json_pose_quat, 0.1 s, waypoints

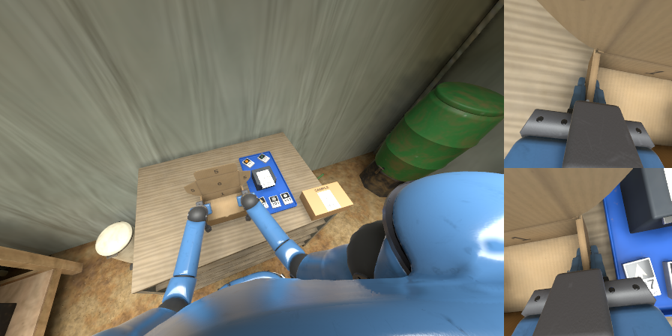R 552 -114 838, 58 0 -82, 0 -100 0, 13. L 556 111 839, 57 0 -82, 0 -100 0, 13. Base. Head -17 52. Camera 104 -24 1690, 59 -18 -79, -29 -96 0
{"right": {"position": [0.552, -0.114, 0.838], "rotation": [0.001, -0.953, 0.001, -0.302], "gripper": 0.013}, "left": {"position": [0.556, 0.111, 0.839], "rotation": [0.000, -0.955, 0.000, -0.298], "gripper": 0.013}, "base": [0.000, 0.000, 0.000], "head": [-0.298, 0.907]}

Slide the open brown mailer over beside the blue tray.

{"right": {"position": [0.551, -0.114, 0.839], "rotation": [-0.002, -0.954, -0.006, -0.300], "gripper": 0.000}, "left": {"position": [0.555, 0.113, 0.839], "rotation": [0.001, -0.954, -0.004, -0.301], "gripper": 0.007}, "base": [0.001, -0.001, 0.000], "head": [-0.291, 0.906]}
